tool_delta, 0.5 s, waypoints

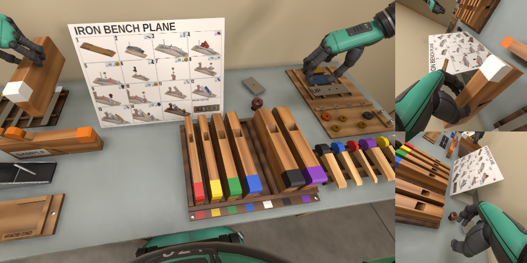R 341 307 392, 0 100 0, -98 0 21, 38, tips 15 20 125, 24 74 125, 6 73 125, -10 41 66, -21 39 59. L -434 285 406, -7 91 41, -99 -2 -14, 26, tips 16 -26 124, 24 -67 125, 6 -67 125, -10 -43 56, -22 -42 51. Base. Camera 1276, 2 83 56, 100 -2 0

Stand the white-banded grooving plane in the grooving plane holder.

R501500499500500500501t500500500i500500500m500500500l499500499 L610468442501500500485t501478494i499512497m500510497r500500500l500500500 B500500500
